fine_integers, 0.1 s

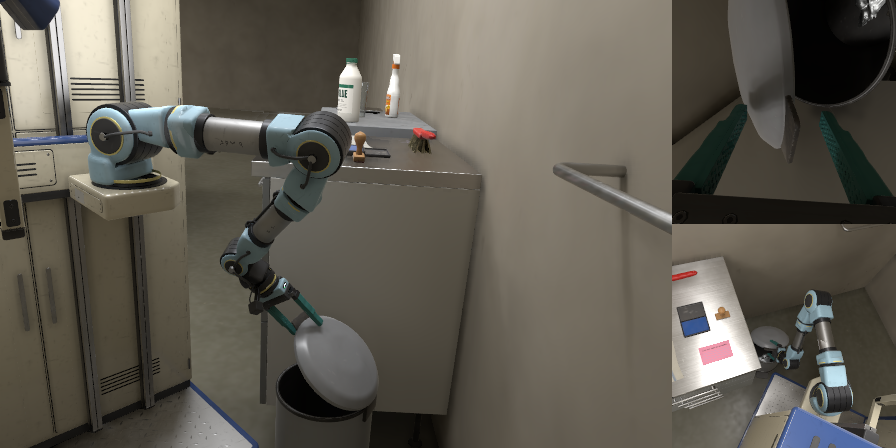R 478 -339 500, 56 -34 -76, -27 79 -55, 73. Camera -257 -1142 1110, 68 67 -30, 71 -70 6
47765,-33908,49994,-5798,24904,-6613,7313

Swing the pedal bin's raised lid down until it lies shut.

46977,-31825,45636,-5914,24494,-6991,7641
